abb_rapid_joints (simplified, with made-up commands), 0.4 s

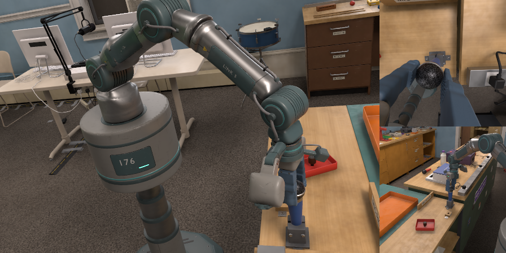R joints -36 57 67 1 55 167, 594 409 160, -1 0 -100, 75 -66 -1, 50. Torso joints 302. Camera 1228 185 751, -88 3 -47, 14 97 -19
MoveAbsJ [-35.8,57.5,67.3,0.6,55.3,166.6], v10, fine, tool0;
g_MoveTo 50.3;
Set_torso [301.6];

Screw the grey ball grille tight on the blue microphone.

MoveAbsJ [-35.9,57.2,68.0,0.4,54.5,166.4], v10, fine, tool0;
g_MoveTo 64.0;
